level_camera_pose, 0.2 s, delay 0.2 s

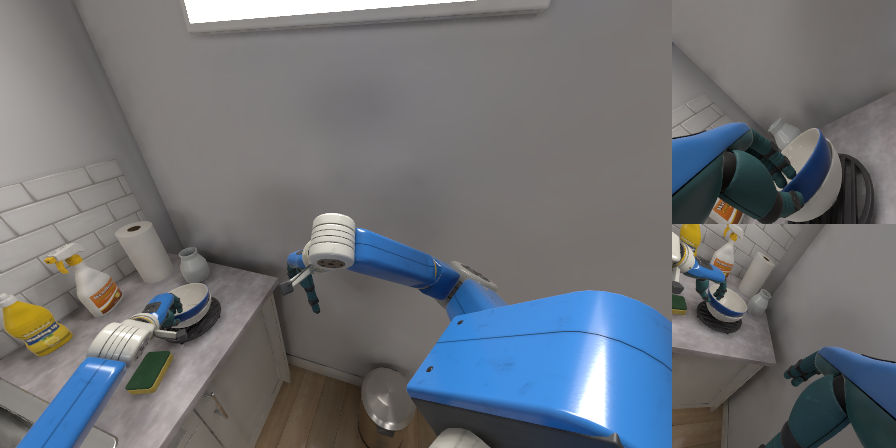R -75 402 362, 0 100 0, -55 0 84, 96, tips 15 -12 123, 21 106 124, 4 106 125. L -458 562 411, -14 92 36, 32 39 -86, 15, tips 15 -32 124, 21 -62 125, 5 -62 126. Base. Head -33 31. Camera 686, 0 52 85, 100 0 0
R481601341500600500445500584096t500500500i500500500m500500500 L385641353486592536532539414015t500500500i500500500m500500500 B500500500 E500500

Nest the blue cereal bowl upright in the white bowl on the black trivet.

L385642353486592536532539414004t500495500i500506500m500507500
